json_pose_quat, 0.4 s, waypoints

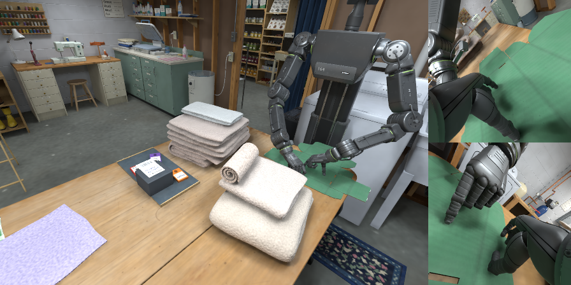R 472 71 4, 6 21 -98, 24 95 22, 20, tips 13 17 89, 14 63 91, 5 37 62, -8 34 55, -18 33 50. L 371 117 10, 0 -1 -100, -11 99 -1, 62, tips 12 12 103, 12 -88 104, 5 -37 63, -8 -33 56, -18 -32 50. Base. Camera 1342 330 654, -63 -59 -51, -70 71 3
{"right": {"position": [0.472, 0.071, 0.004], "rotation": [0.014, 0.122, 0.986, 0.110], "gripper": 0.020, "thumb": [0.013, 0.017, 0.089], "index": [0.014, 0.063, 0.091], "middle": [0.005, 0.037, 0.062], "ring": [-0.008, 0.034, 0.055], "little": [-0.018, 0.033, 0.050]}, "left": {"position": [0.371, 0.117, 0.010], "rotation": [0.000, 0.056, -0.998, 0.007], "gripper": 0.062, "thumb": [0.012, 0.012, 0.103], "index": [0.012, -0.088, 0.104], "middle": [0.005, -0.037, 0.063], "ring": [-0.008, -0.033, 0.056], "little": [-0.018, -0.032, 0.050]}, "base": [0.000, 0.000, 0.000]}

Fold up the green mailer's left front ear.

{"right": {"position": [0.474, 0.062, 0.035], "rotation": [0.013, 0.121, 0.986, 0.112], "gripper": 0.022, "thumb": [0.013, 0.015, 0.091], "ring": [-0.008, 0.034, 0.056]}, "left": {"position": [0.370, 0.119, -0.001], "rotation": [0.003, 0.054, -0.999, 0.003], "gripper": 0.047, "thumb": [0.009, -0.001, 0.106], "index": [0.014, -0.075, 0.107], "middle": [0.005, -0.036, 0.063], "little": [-0.018, -0.032, 0.051]}}
